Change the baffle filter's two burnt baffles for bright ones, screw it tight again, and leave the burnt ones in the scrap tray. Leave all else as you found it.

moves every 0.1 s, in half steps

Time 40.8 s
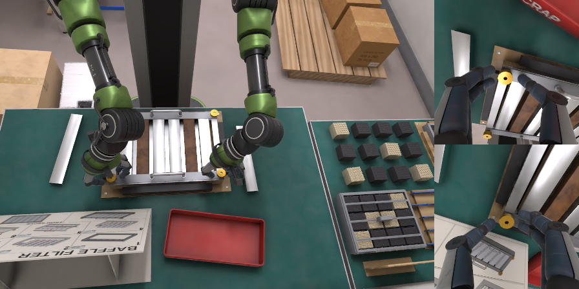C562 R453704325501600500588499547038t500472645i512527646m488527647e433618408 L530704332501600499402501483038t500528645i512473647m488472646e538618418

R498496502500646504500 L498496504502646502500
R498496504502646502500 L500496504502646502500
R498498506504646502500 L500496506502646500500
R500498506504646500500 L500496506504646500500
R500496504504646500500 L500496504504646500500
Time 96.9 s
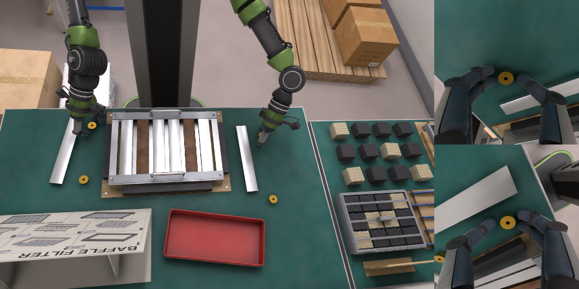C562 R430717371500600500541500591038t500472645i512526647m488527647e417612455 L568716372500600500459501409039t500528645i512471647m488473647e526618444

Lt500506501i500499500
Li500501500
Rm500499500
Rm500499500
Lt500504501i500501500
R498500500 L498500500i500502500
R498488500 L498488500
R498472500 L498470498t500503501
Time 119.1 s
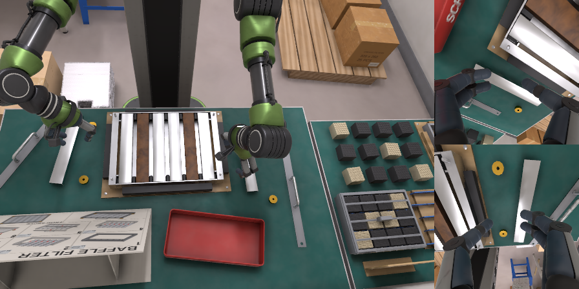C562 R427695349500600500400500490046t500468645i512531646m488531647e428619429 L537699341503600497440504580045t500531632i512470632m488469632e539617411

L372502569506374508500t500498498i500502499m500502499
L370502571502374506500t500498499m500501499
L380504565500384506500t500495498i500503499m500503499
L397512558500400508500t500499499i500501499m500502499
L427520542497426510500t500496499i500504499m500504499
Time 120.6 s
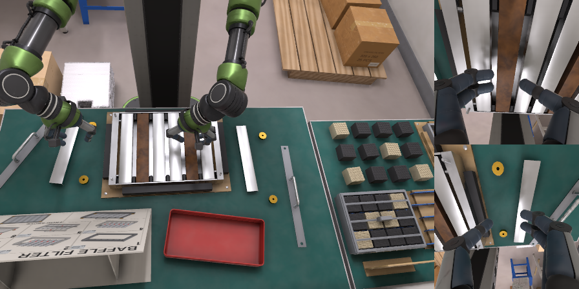C562 R427696348500600500400500490046t500468645i512531646m488531647e428619429 L507705356497600500401497490038t500528629i512473631m488473631e538619438

L498500500
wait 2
R500498502
hold
Re500514502 Le502512504
R500498502e502524504 L500498502e502524508
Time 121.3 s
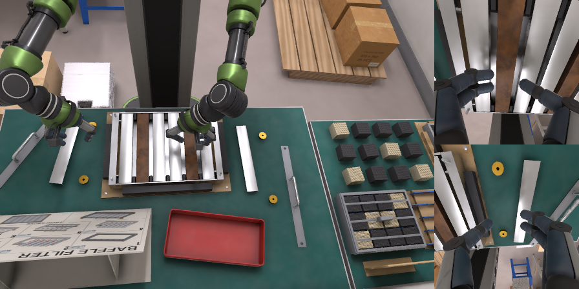C562 R427695348500600500400500490046t500468645i512531646m488531647e428619429 L507705356497600500401497490038t500528629i512473631m488473631e537619438

Re502536506 Le501536512
Re502542508 L500496502e501542514
Re502546506 Le501546514
Re502548506 Le501548512
Re500546504 L502500502e501546510
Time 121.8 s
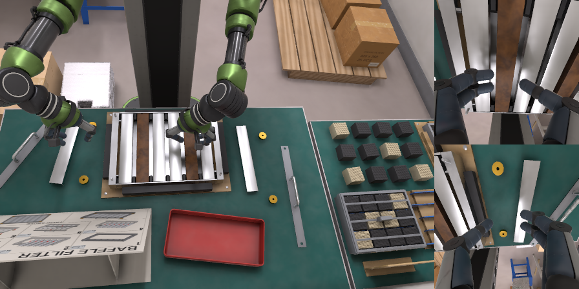C562 R427695348500600500400500490046t500468645i512531646m488531647e429628430 L507704356497600500401497490038t500528629i512473631m488473631e538628441

Re500540502 Le502540508
R500500502e500532500 Le502532506
Re500522500 L500500502
hold
hold
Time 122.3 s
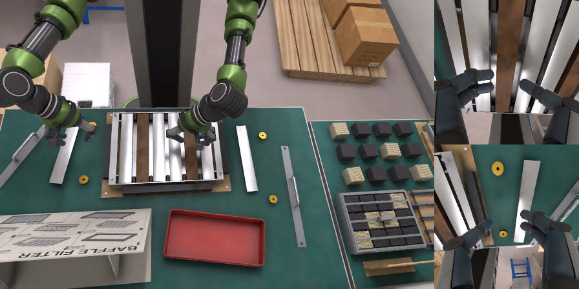C562 R427695348500600500400500490046t500468645i512531646m488531647e429634431 L507705356497600500401497490038t500528629i512473631m488473631e538634442

L500500502
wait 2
L500502502
L502504504
L502510504
L504516506
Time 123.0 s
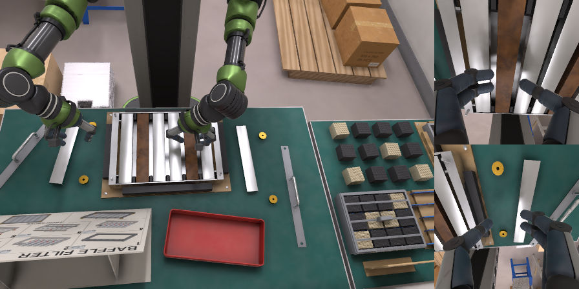C562 R427696348500600500400500490046t500468645i512531646m488531647e429634431 L507705356497600500401497490038t500528629i512473631m488473631e538634442

L504524506
L502528504498498500500
L502530504
L500530502
L500524502
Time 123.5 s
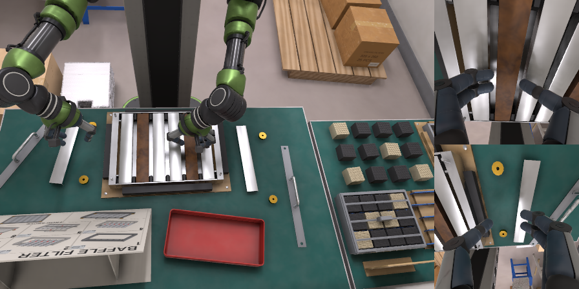C562 R427696348500600500400500490046t500468645i512531646m488531647e429634431 L507711357497600499401497490038t500528629i512473631m488473631e538634442

L500518502
L502516504t500496501i500504501m500503501
Lt500495500i500504501m500504501
Li500504501
Lt500495500i500503502m500503502
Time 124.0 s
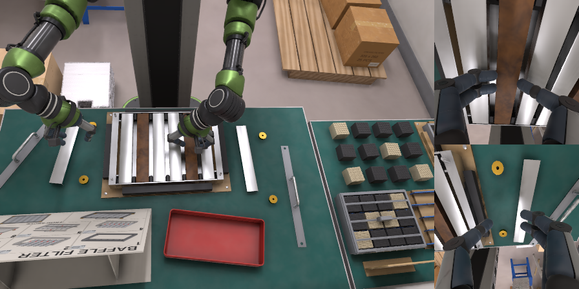C562 R427696349500600500400500490046t500468645i512531646m488531647e429634431 L507712357498600499401498489028t500524629i512479629m488478629e538634441

Lt500499500i500498502m500498502
Lt500492495i500504499m500504499
Lt500486491i500509496m500509496
Lt500488494i500508498m500508498
Li500508498
Lt500489495
Lt500488494i500509497
Lm500509497
hold
Lt500487493i500510497m500510497
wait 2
L500508504t500485492i500511496m500511496
L500504504
L500502504
L500498504t500484491i500513496m500512496
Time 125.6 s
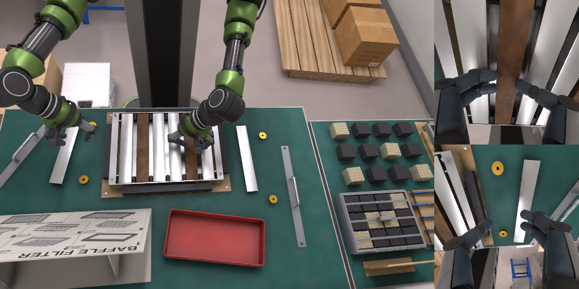C562 R427696349500600500400500490046t500468645i512531646m488531647e429634431 L507712357498600499401497490025t500521628i512479629m488479629e538634441

hold
L500498502t500483490i500514494m500513494
L500498502
L500496502t500482489i500515493m500515493
hold
L500496502
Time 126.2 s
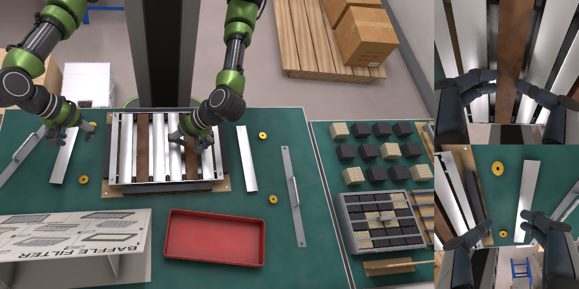C562 R427695348500600500400500490046t500468645i512531646m488531647e429634431 L507711357497600499401497490025t500521628i512479630m488478630e538634442

L500494502t500481488i500516492m500516492
L500492502
L500486502
L500480502
L500478502
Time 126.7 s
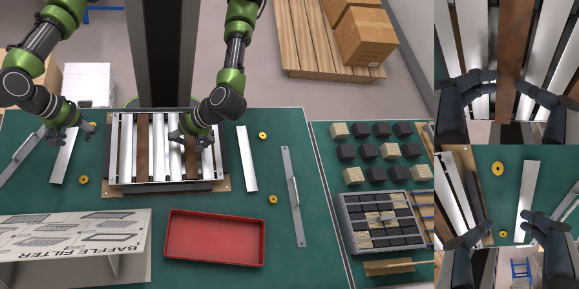C562 R427695348500600500400500490046t500468645i512531646m488531647e429634431 L507709357497600499401497490025t500521628i512479630m488479630e538634442

L500480502500494500500
L500486502502482500500
L500492502502470498500
L500498504502460498500
L500500502500460496500
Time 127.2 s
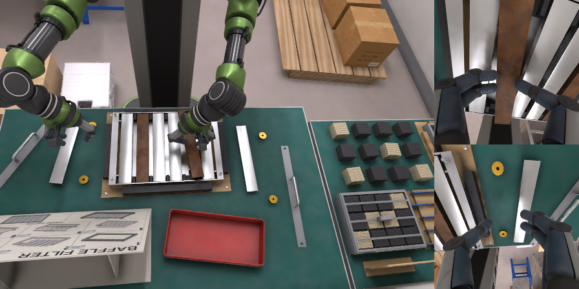C562 R427696348500600500400500490046t500468645i512531646m488531647e429634431 L507707357498600500404498473025t500521628i512479630m488479630e539634444

L500502502500470494500
L500504502500482494500t500490495i500509496m500509496
Lt500499500i500501500m500501500
Lt500502500i500499500m500499500
Lt500503500i500497500m500497500
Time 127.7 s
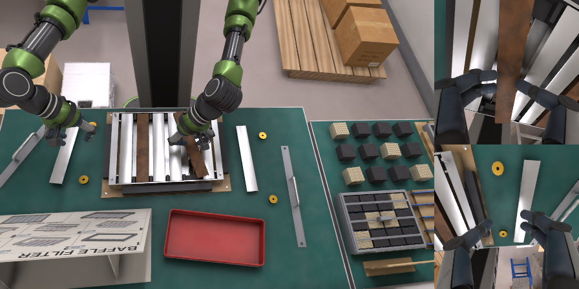C562 R427696348500600500400500490046t500468645i512531646m488531647e429634431 L508708357501600500407501463026t500522628i512479630m488478630e539633446

Lt500505500i500495500m500495500
Lt500507501i500493500m500493500
Lt500507501i500494500
Lt500505501
Lm500498501
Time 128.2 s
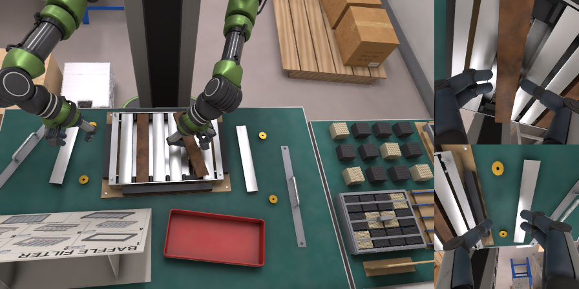C562 R427696348500600500400500490046t500468645i512531646m488531647e429634431 L507708357501600500407501463042t500530629i512471630m488471631e539633446

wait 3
L500502502
L500504504
L498510504
L498512506498500500500
L498512506
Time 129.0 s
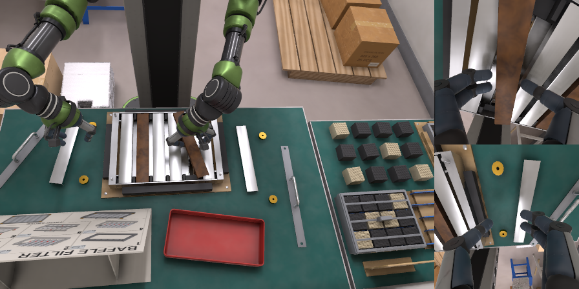C562 R427696348500600500400500490046t500468645i512531646m488531647e429634431 L507709357501600500407501463043t500530629i512471630m488470631e539633446

L498510506t500496501i500504501m500504500
Lm500505500
Lt500495500i500505500m500505499
Lt500495500i500505500m500505500
Lt500495500i500505500m500505500
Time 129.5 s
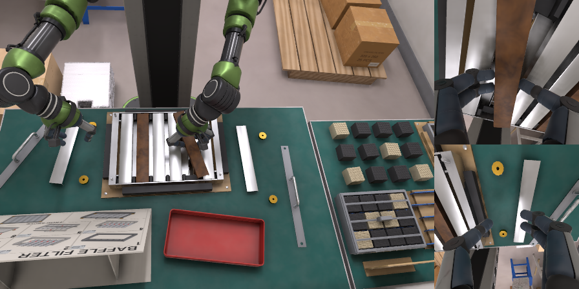C562 R427696348500600500400500490046t500468645i512531646m488531647e429634431 L507711357501600500407500463033t500526630i512475631m488475631e540633446

Lt500499500i500501500m500501500
Lt500497498i500502499m500502499
Lt500493495i500505497m500505497
Lt500490495i500507497m500506497
L500496502t500491496
L500488502m500507498
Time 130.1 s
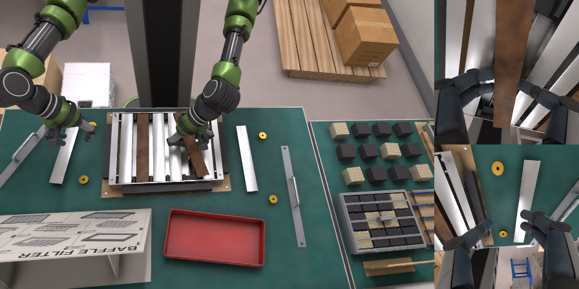C562 R427696348500600500400500490046t500468645i512531646m488531647e429634431 L507711357501600500407500463031t500524629i512476631m488476630e540633446

L500472502
L500458498500498502500
L505452486500494502500
L510454469500486502500
L520466433500472500500
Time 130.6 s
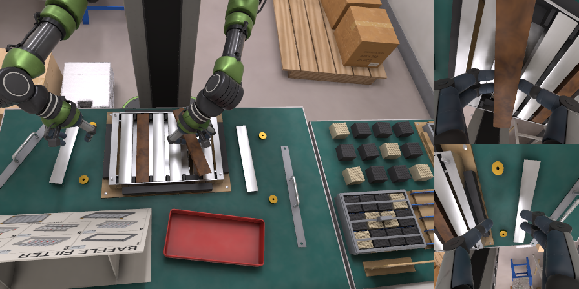C562 R427696349500600500400500490046t500468645i512531646m488531647e429634431 L508704356500600500408500460031t500524629i512476631m488476631e539633446

L530480402500458500500
L537492378500448500500
L542498366500444500500
L542498360500442500500
L542498358500442498500
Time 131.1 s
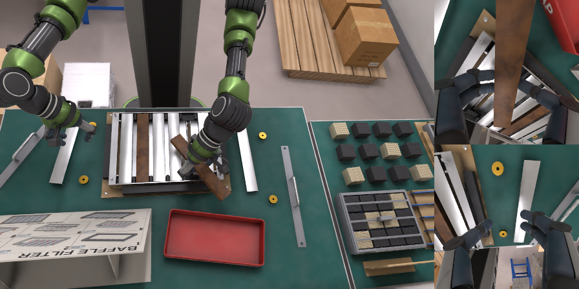C562 R427696348500600500400500490046t500468645i512531646m488531647e429634431 L514702332499600501427500432031t500524629i512476631m488476631e536634429

L544496358498440498500
L542498358498440498500
L542498358498440500500
L542498360498442500500
L539502374498448498500
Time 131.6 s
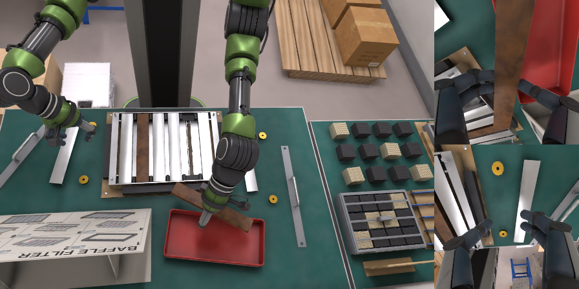C562 R427696349500600500400500490046t500468645i512531646m488531647e429634431 L523702303499600501461501408031t500524629i512476631m488476631e535630403

L532506392498454498500
L522512427498468498500
R500498502 L512514459
L505510484
hold
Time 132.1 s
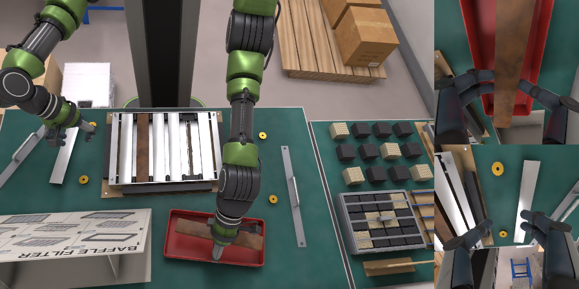C562 R427696348500600500400500490046t500468645i512531646m488531647e429634431 L528704288500600501482501402031t500524629i512476631m488476631e535624388

L502500500498498500500
hold
Lt500493498i500507497m500507497
hold
hold
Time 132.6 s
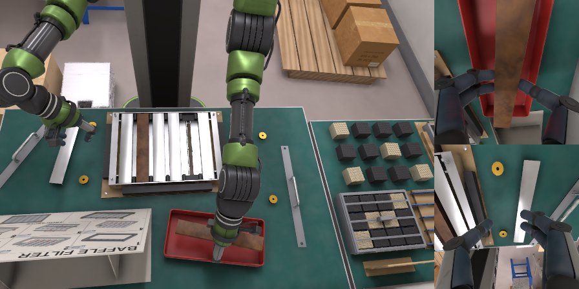C562 R427695348500600500400500490046t500468645i512531646m488531647e429634431 L528705287500600500483500402031t500524629i512476630m488476630e535623387

L500508502
L500518502
L500536502
L500550500500502500500
L500554500
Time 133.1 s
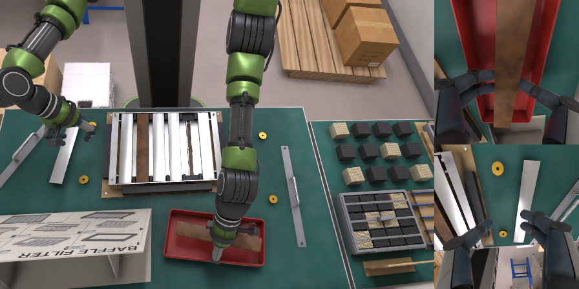C562 R427695348500600500400500490046t500468645i512531646m488531647e429634431 L528710287500600500482500402031t500525629i512476630m488476630e535622385

L500550500
L500536502
L500522502t500494498i500505499m500505498
L500510502t500498499i500502499m500502499
Lt500501500i500499500m500499500
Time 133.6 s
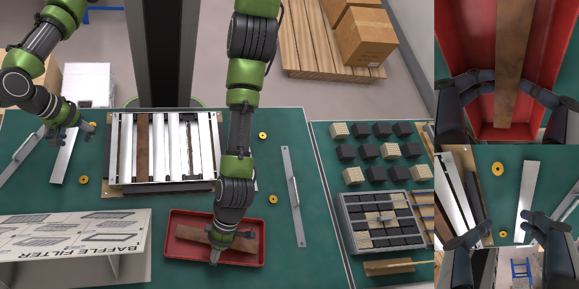C562 R427695348500600500400500490046t500468645i512531646m488531647e429634431 L528718287500600500482500402032t500525630i512476631m488476630e534619379

Lt500502500i500498500m500498500
Lt500503500i500497500m500497500
hold
Lm500498500
Lt500502500
Lt500502500m500498500
hold
Lt500502500
Lt500502500m500498500
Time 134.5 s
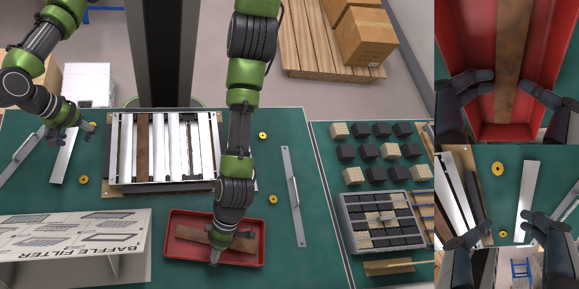C562 R427695348500600500400500490046t500468645i512531646m488531647e429634431 L528718287500600500482500402038t500529629i512473631m488473630e534619379

Lt500503500
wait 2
L500486502t500502501m500497500
L500470502m500497501
L500444502m500498501
L500424504t500499500m500501500
L498416506500502500500m500501500
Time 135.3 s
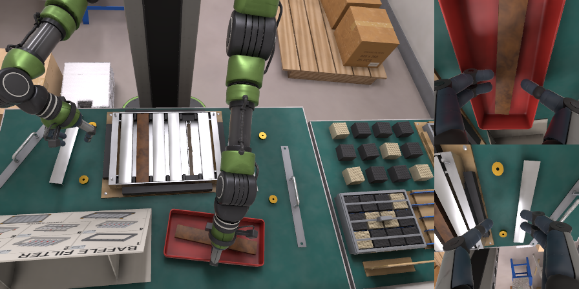C562 R427696348500600500400500490046t500468645i512531646m488531647e429634431 L528711287500600500482500402041t500530630i512473631m488471631e535622384

L493422514500504500500t500499500m500501500
L478444531500516500500t500497499i500502499m500502499
L459466552500528500500t500499500i500501500m500501500
L435486578500542500500t500499500i500499500
L420494598500554500500i500499500
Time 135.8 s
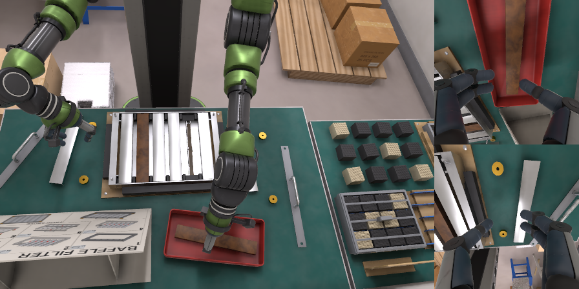C562 R427696348500600500400500490046t500468645i512531646m488531647e429634431 L522700294500600499469500405038t500528629i512474630m488473630e534627395

L412498609500560500500i500499500
L407498613500562500500
L405498613502562500500
L405500613502562502500
L405500613502562502500
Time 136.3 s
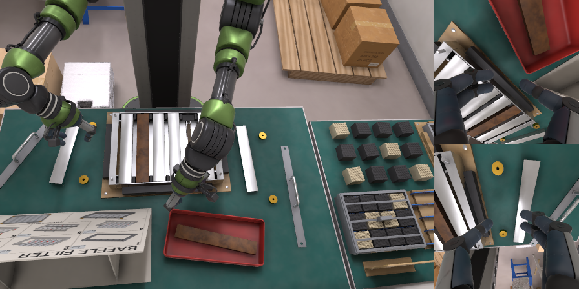C562 R427695348500600500400500490046t500468645i512531646m488531647e429634431 L503700316501600499432500426038t500528629i512473630m488473630e533632413

L407500615502562502500
L407500615502562502500
L407500615500562500500
L405500613500562500500
L408502611502562502500
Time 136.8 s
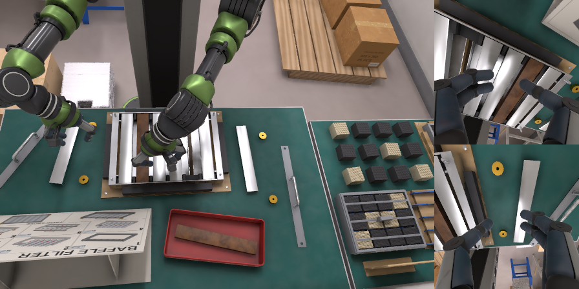C562 R427695348500600500400500490046t500468645i512531646m488531647e429634431 L484700338501600499408500462038t500528629i512473630m488473630e534634425

L420508596502554504500
L437518579502544506500
L459522552500528506500
L478524529500514506500
L491518514
